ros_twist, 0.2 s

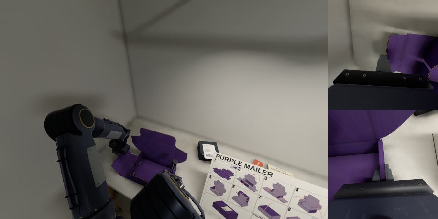R 418 105 27, 56 -2 -83, -4 -100 0, 9. L 421 468 73, 1 32 -95, -4 -95 -32, 0. Base. Camera 54 31 760, 78 27 -57, 33 -95 0

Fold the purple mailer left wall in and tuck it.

right_twist: {linear: {x: 0.000, y: 0.000, z: 0.000}, angular: {x: 0.00, y: 0.00, z: 0.00}}
right_gripper: {position: 0.006}
left_twist: {linear: {x: -0.003, y: -0.045, z: 0.025}, angular: {x: 0.11, y: 0.01, z: -0.04}}
left_gripper: {position: 0.000}
cmd_vel: {linear: {x: 0.000, y: 0.000}, angular: {z: 0.00}}
